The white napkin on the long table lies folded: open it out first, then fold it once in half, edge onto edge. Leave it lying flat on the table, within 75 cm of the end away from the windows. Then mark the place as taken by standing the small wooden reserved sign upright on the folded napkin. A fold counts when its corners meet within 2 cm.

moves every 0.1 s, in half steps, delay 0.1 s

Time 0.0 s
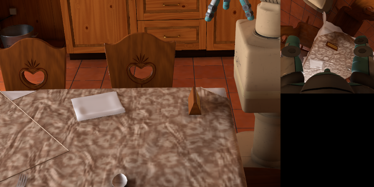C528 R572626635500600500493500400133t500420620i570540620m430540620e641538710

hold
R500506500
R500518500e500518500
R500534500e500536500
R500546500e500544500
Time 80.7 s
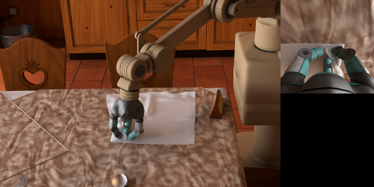C528 R481698563486598487420496559020t500479618i518510617m483510617e567623641

Rt500502502i499499505m502499506
Rt500503501i496497503m503498504
Rt500504498i491495497m505497499
Rt500512492i479488487m515491490
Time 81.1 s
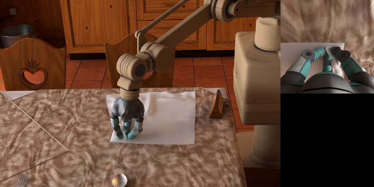C528 R481697563486598487420496559013t500482620i517510623m489507621e567623641

Rt500517486i472484476m523487478
Rt500498502i502501502m494503503
Rt500493505i505503503m497502502
Rt500501501i494496496m508495494
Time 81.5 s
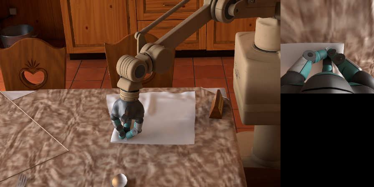C528 R481698562486598487420496559004t500486618i512507621m492504619e567623641

Rt500509495i484491488m515491486
Rt500513491i479488483m518489482
Rt500514490i477487479m521488477
Rt500519485i472484467m526485465
hold
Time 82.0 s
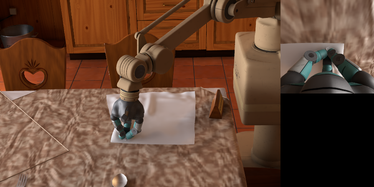C528 R481698562486598487420496559000t500489617i510506620m494503618e567623641

Ri472484467
Rt500519484
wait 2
R494484500499500503500i471483466m526485464
R487470500497500505500
R484464501496500506500
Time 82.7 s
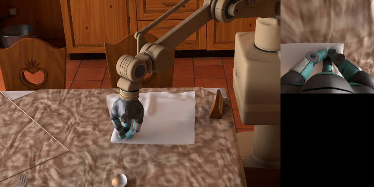C528 R480697562485598487420496559000t500490617i510506620m494503617e567623642

R483466499496500506500
R489480499497500503500
hold
hold
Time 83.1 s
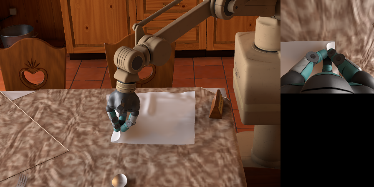C528 R477690562482597484420495559000t500490617i510506620m494503618e567621643

hold
hold
R489490497494504506500
R473482494487508511500
R458482493484510516500
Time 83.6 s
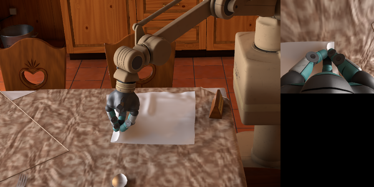C528 R476690562480596482420495560000t500490617i510506620m494503618e567620643

R447488492481510519500
R443496494480510522500
R443504494480510522500
R447514492480508522500
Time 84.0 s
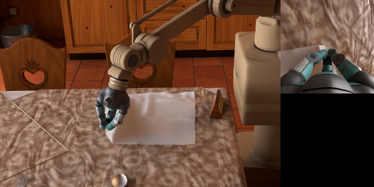C528 R466687560467590472426493567000t500490617i510506620m494503617e565620645

R451522493479508520500t500519483
R457524498480508517500
R463522498484508514500
R473516496484508514500
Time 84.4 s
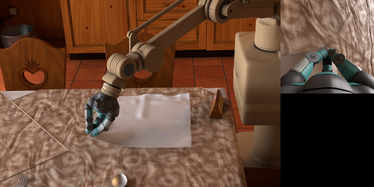C528 R454692559452579461432494573000t500490618i510506620m494503617e562627646

R482512497485508511500
R492506501490506508500
R498502501
hold
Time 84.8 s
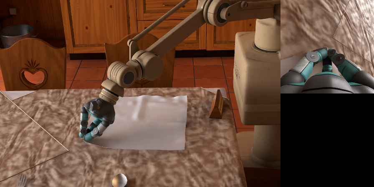C528 R450694558445572457436497576000t500490618i510506620m494503617e562627646

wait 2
Ri472484467m525485465
Rt500511490i479488479m517490481
Rt500495499i495497493m502499494
Rt500485502i513507500m484509502
Rt500482503i515509499m481511502
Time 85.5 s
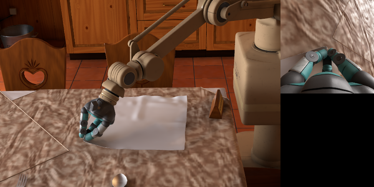C528 R451694558445572457436497577001t500488617i511506620m493504617e562627646

Ri516509499m479512502
Rt500493501i509505500m488507502
Rt500498500i504502501m495503501
R500496500i500500501
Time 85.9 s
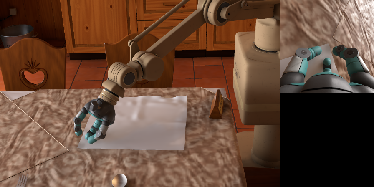C528 R451694558445572457436497577035t500472620i524514619m476514618e562627646

R497482499501500497500m499500501
R497466497
R497460497
R503458497501500497500t500499500i501500500
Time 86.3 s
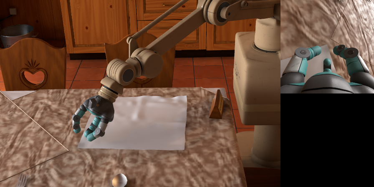C528 R450689557446573458436497577036t500472620i524514620m475514619e562626646

R526456496506500492500
R553456495512500485500t500498500i502501500m499501500
R579460490515502480500t500498500i502501500m498501500
R593464488518502477500
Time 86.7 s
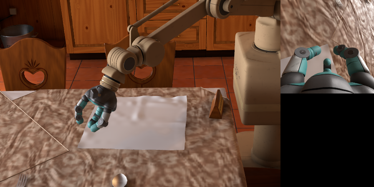C528 R458681556452579462436497576038t500471620i525515620m475514620e567615645

R602474485519502475500t500497500i502501500m497501500
R608484483518502473500t500498500
R609494480518502473500t500497500i503502500m497502500
R610500482518502473500
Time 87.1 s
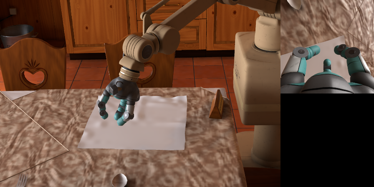C528 R480676554467591474436499577042t500468620i527516620m473516619e574606642

R609508480520502472500
R611512480520502472500
R609518478519502475500
R602520483519502475500
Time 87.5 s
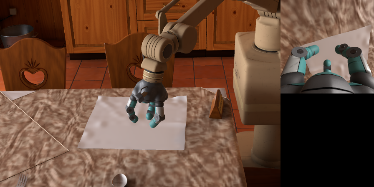C528 R504678550484598488437499578047t500466620i529517620m471517620e581604638

R590520485517502475500
R575518485515502480500
R546512491509502489500
R516506497
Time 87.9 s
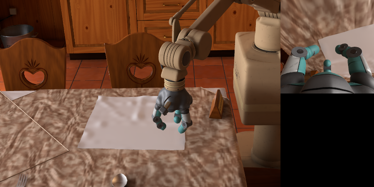C528 R520681547498600499438499579047t500466620i529517620m471517620e584606634

R502500499499500498500
hold
R500504500
R499530498497498497500
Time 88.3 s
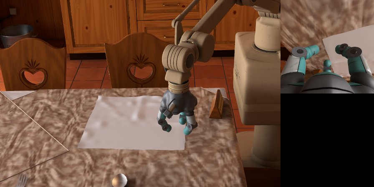C528 R522682547500600500439500579047t500466620i529517620m471517620e584607633

R500556494494498496500
R498562494494498496500
R499552498495498497500
R500534500
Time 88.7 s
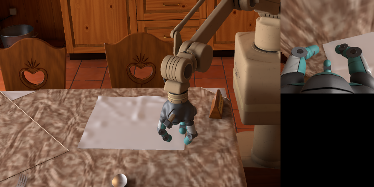C528 R522692545502600497438504578047t500466620i529517620m471517620e583612632

R501520502
R501514502
R500512500t500502500i498499500m501499500
R500510500i498499499m502499499
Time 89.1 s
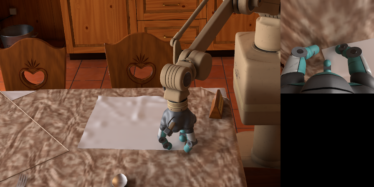C528 R522698546503600496437505578047t500466620i529517620m471517619e582614632

R500514500t500506498i492496497m507496497
R499516498499500498500t500512494i484491491m516491492
R499516498t500513492i483490489m517490490
Rt500515491i481489486m519489486
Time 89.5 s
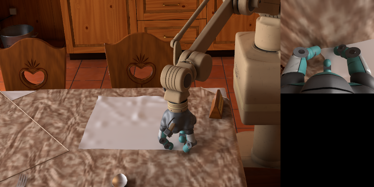C528 R522699545503600496437505578027t500475616i520511615m480512615e582615631

Rt500512493i485491488m515491488
Rt500508496i491495493m510494493
Rt500505498i493496495
Rt500505499i492495494m509495494
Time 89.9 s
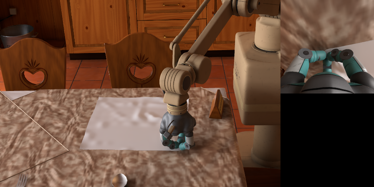C528 R522700546503600496437505578004t500486610i510506609m489506609e581616631

Rt500505498i491495492m510494492
R500500500t500506497i490494491
Ri489494490m511493490
Rt500506497m512493489
Rm513493488
Rt500506496i489493489
Rt500507495i488493488m514492487
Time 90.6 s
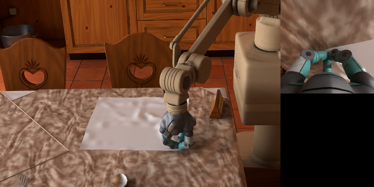C528 R522700546503600496437505578002t500489612i509505611m489506612e581615631

R501500502
R501482508m514492486
R498460513t500508494i487493486m515492485
R499448517
R499450517
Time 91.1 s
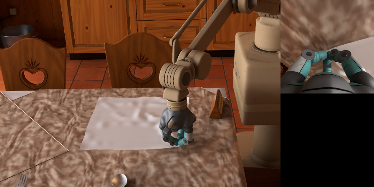C528 R522694548503600496437505578001t500489612i508505611m489506613e582609634

R499468511t500508493m515491484
hold
hold
hold
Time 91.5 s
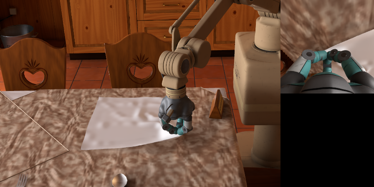C528 R521689549503600496437505578001t500489613i508504612m489506613e582606635

R502486506494500500500
R502472512487500498500
R504458524480500496500
R506452536473500496500
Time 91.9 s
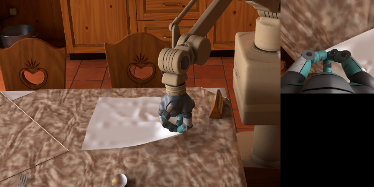C528 R522686550504600491437509577001t500489613i508504612m489506613e583602637

R509448552469500496500
R510450562465500495500
R509460571464500493500
R511470577464500493500
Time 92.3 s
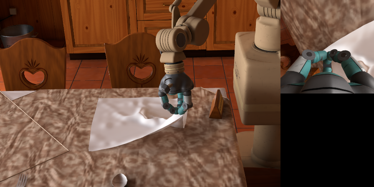C528 R523675562508594466438531572000t500489612i507504611m489506613e587580654

R512480578464500493500m516491483
R512490580464500493500
R512500580464500493500
R512508580464500493500
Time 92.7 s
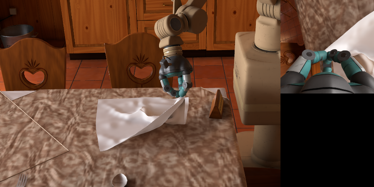C528 R526671579512580442441553561000t500489612i507504611m490506613e588572667

R512518578464500493500
R511528577465500495500
R509538571466500494500
R509544564466500492500
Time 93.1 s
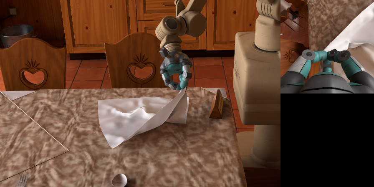C528 R528676596514561422443570544000t500489612i507504611m490506613e581573674

R508552556466500492500
R506554544471500495500
R504550530475498496500
R502542518482498496500t500508494
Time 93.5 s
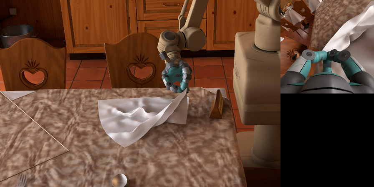C528 R529685606516542411447580528000t500489612i507504611m490506613e570583675

R501524508
hold
R502500499500500500500
Ri488493487
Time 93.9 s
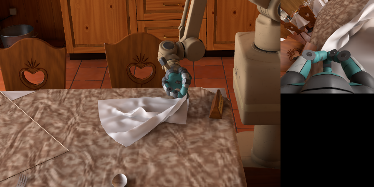C528 R530690609517534408448583521000t500489612i507504611m490506614e563590675

hold
Ri488493486
R503500501500498500500t500509493m516491482
R510500511503496495500
R520500523505492490500
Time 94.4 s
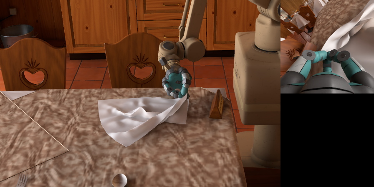C528 R530691610519535408449584521000t500489613i507504612m490506614e563590676

R524498528507492489500
R523498526507492489500
R516500516506494494500
hold
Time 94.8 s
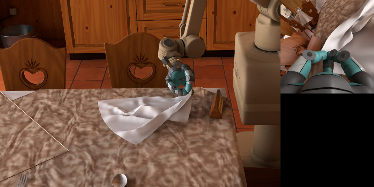C528 R535690615526537411454586522000t500490613i507504612m490506614e563589678

hold
R500498500
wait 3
R501500502
R501502508
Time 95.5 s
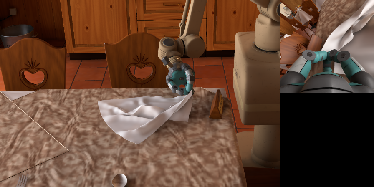C528 R535690615527538411454586523000t500490613i507504612m490506614e564588678

R500502513i488493486
R499500509t500503497i494497493m510494490
Rt500490504i508504504m496502501
Rt500483506i518510507m486508505
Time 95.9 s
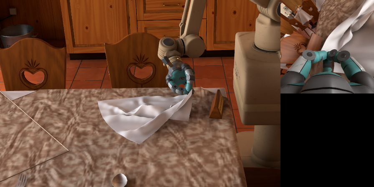C528 R535691617527538411454586523000t500489613i507504612m490506614e563589679

Rt500481507i520511508m483510506
Rt500487504i515508506m487508505
Rt500494501
Rt500499500i503502501
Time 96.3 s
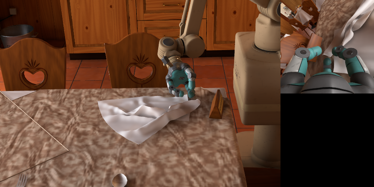C528 R535691616527538411454586523034t500471619i523513619m477514619e563589679

R499500504
R497496518
R496492531
R494490540
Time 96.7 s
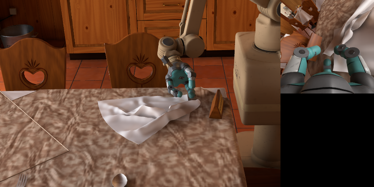C528 R534691618526538411454586523039t500470619i526515620m474515620e563588680

R492486539
R490468533511500503500
R487450523525500506500t500499500
R483440506529506505500
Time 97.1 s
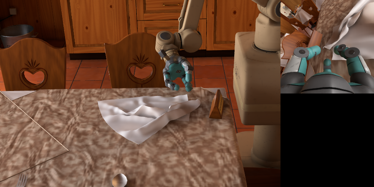C528 R532687626526541412453585525039t500470619i526515620m474515620e565584685

R475444487526512502500i501501500m499501500
R464448468527516499500t500499500
R456452451529518499500t500498500i502501500
R454460437532520500500
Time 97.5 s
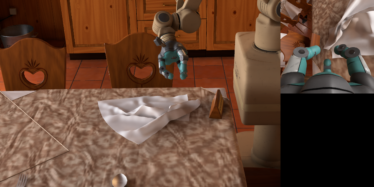C528 R525674623519561423455575549041t500469619i527515620m473516620e583568685

R453472429532520500500m499501500
R453484423532522500500t500499500i501501500
R452492419532522500500t500499500m498501500
R454500418532522500500t500499500i501501500
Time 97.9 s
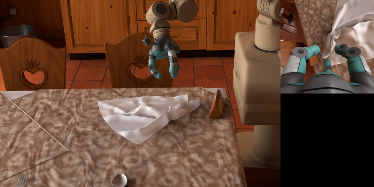C528 R517669610510576436463562569044t500467619i528516620m472516620e587567680

R456506418534522499500t500499500
R457510417534520499500
R457514417532520502500
R459518417532520502500
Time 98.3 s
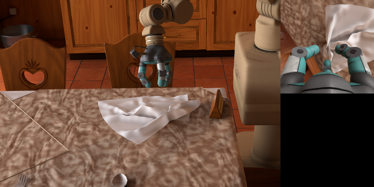C528 R506670590502591459476540588046t500466619i529517620m471517620e583576666

R461520416534520499500
R459522417532520500500
R463524422530520501500
R468522430527518499500
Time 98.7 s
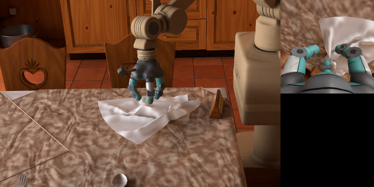C528 R499673575498598479488520597047t500466619i529517620m471517620e578588654

R474520441523514501500
R487514467513508502500
hold
R501498502500500500500
